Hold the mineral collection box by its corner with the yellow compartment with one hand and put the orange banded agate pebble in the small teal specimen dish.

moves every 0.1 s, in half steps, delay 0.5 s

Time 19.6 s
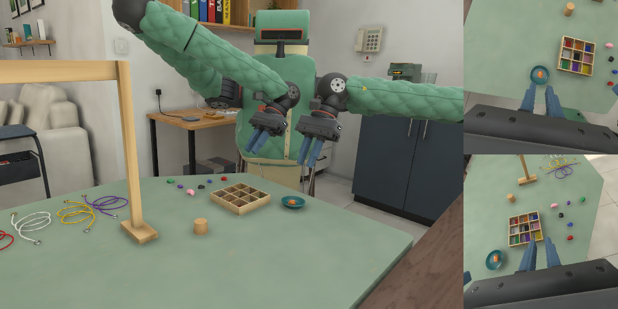C517 R516565468447571453433500574018e435467482 L551567442465588469434500575020e694531461

hold
hold
hold
hold
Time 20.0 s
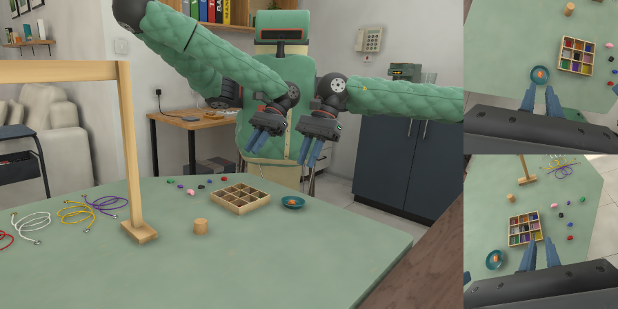C517 R516565468447571453433500574018e435467482 L551567442465588469434500575020e694531462

hold
hold
hold
hold
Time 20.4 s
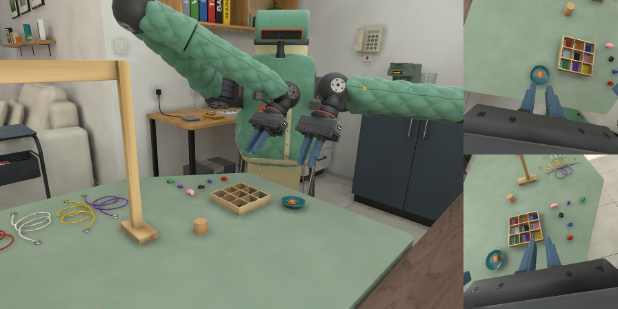C517 R516565468447571453433500574018e435467482 L551567442465588469434500575020e694531462

done
